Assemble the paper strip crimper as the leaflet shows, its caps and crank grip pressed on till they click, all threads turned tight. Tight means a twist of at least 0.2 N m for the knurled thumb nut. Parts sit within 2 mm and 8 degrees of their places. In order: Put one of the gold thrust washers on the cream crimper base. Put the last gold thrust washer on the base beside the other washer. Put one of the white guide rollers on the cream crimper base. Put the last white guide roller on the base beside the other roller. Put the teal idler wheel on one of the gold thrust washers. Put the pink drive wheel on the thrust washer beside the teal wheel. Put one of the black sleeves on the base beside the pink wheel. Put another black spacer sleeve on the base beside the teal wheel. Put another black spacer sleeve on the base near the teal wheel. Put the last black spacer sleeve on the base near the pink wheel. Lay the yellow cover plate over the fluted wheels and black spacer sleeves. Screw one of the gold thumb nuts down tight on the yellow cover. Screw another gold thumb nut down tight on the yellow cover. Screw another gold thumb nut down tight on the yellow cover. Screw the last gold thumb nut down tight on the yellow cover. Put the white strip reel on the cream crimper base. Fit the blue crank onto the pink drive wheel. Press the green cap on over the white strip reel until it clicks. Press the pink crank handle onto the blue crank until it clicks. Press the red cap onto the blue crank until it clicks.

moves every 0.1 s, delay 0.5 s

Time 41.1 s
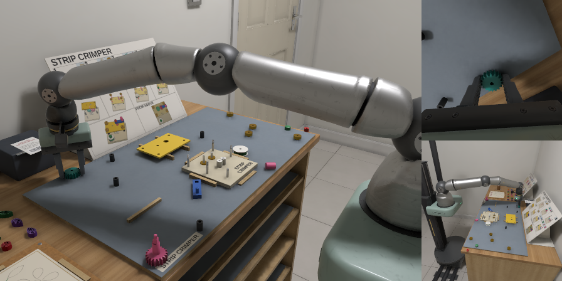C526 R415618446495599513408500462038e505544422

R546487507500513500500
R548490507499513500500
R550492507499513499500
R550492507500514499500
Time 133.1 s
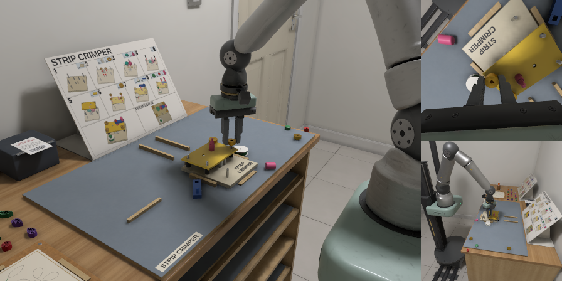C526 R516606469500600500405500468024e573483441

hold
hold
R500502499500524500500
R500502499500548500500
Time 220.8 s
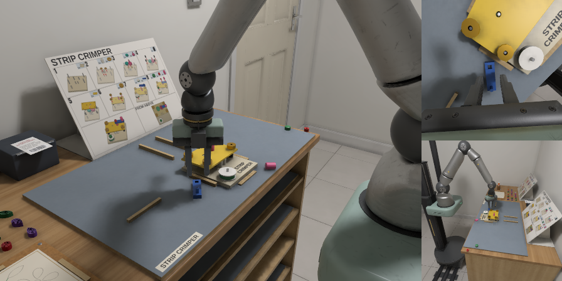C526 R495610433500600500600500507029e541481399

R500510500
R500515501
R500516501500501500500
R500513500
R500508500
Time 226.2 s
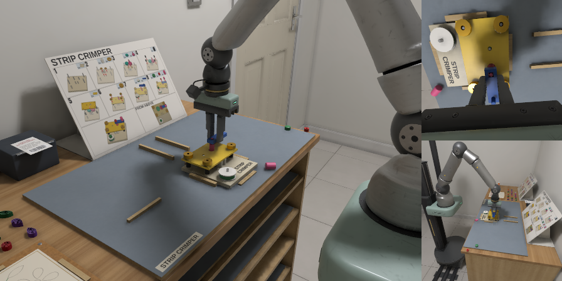C526 R505605470500600500418500557019e557483430

R498500501500484500500
R498500501500484500500
R499500501500484500500
R498500501500484500500
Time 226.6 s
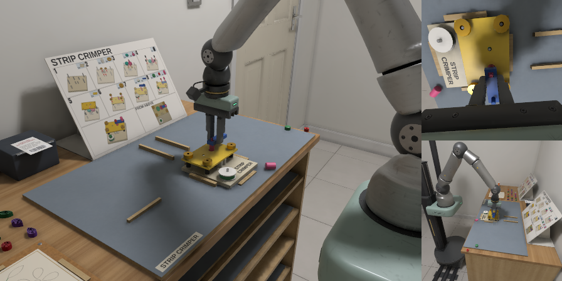C526 R505606470500600500417500556019e556483430

R498500501500484500500
R498500500500485500500
R498500500500485500500e500500500
R498500500500485501500
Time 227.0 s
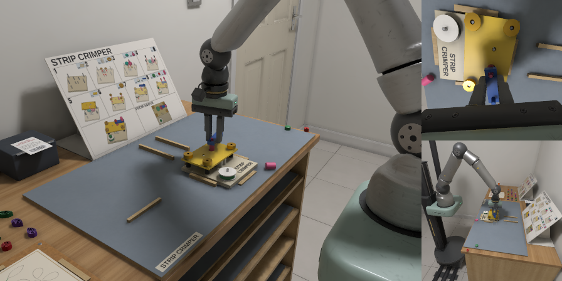C526 R504605470500600500407500537019e557484432

R499500500500491500500
hold
hold
hold
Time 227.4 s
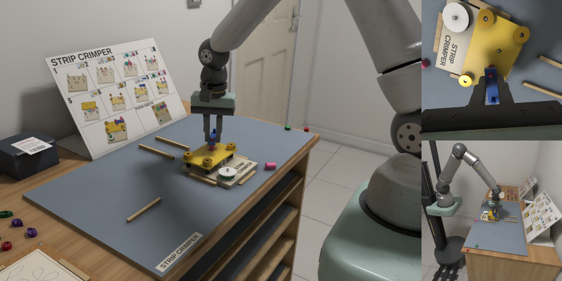C526 R503606470500600500401500511019e558485434

R500500500500500500510
R500500500500500500509
R500498500
R500492500
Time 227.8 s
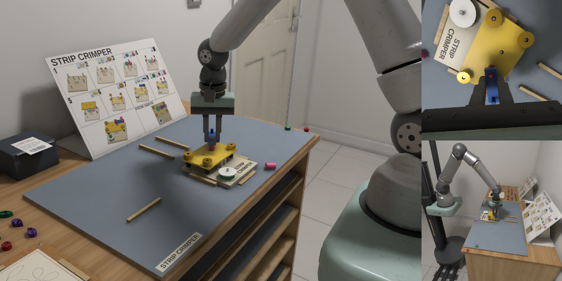C526 R503606470500600500400500500019e558485434

R500484501
R504480503
R510481507500502500500
R521490517500504500500
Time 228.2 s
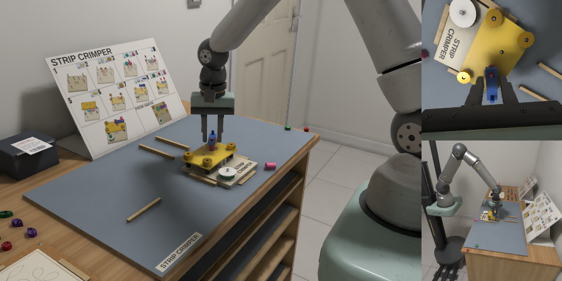C526 R503605470500600500400500500028e558485434

R532500527500505500508
R538507532500505500500
R539509533500506500500
R539510534500506500500
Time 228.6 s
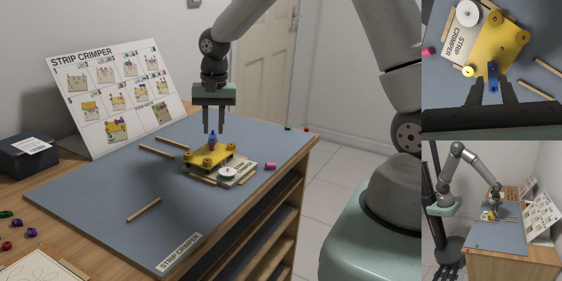C526 R504600471500600500400500500028e561482432

R540510534500506500500
R541510533500506500500
R540510534500506500500
R540510534500506500500
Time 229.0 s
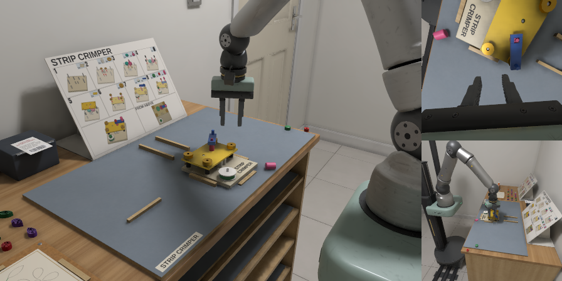C526 R516598481500600500400500507036e567481434

R540510533500506500500
R540509533500506500500
R539510534501506500500
R537511532501506500500
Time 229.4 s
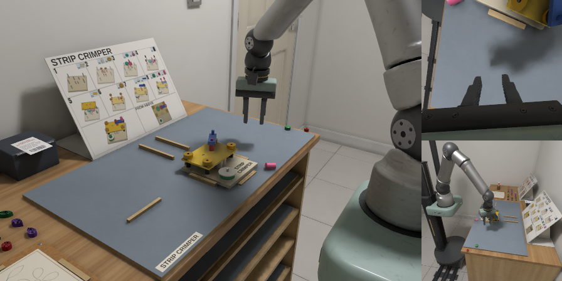C526 R534603496500600500401500516036e574484442

R533512527500505500500
R522512518500504500500
R512510510
R504506504
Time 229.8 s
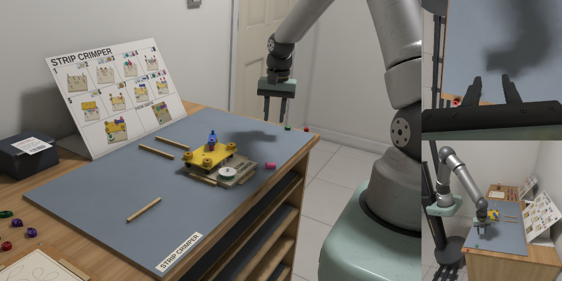C526 R553607513500600499404500527036e581489450

hold
hold
hold
R500506500
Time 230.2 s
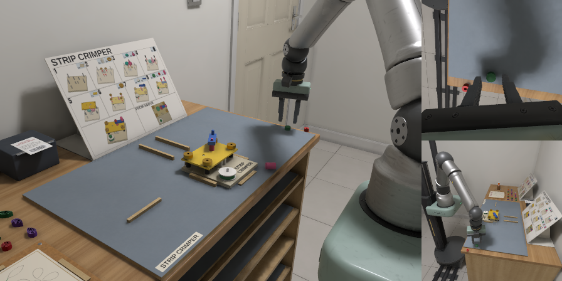C526 R565613523499600499406500533036e587495457

R500511500
R499512501
R499510500
R500506500
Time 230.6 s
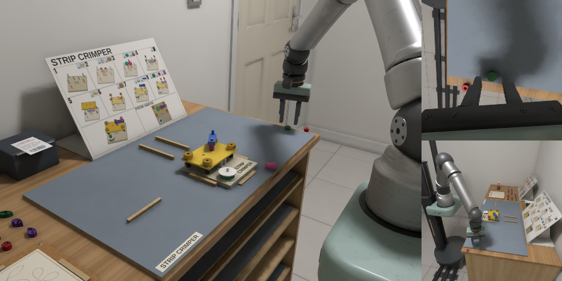C526 R566614524500600500406500533036e587497458

hold
hold
R500500500500501500464
hold
